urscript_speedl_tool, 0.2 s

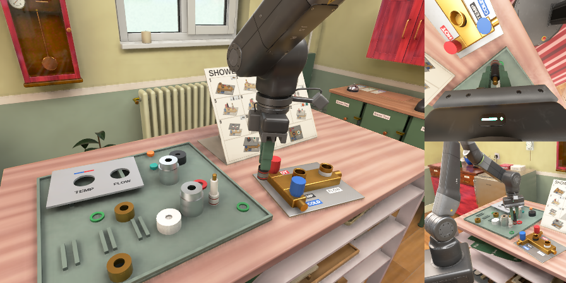R 124 289 484, 0 100 0, -5 0 -100, 16. Base. Camera 418, 1 45 89, 100 -3 0

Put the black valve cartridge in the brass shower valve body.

speedl(in_tool([0.183, -0.136, -0.015, 0.00, 0.00, 0.00]), a=5)
rq_move(255)
set_base([0.000, 0.000, 0.00])
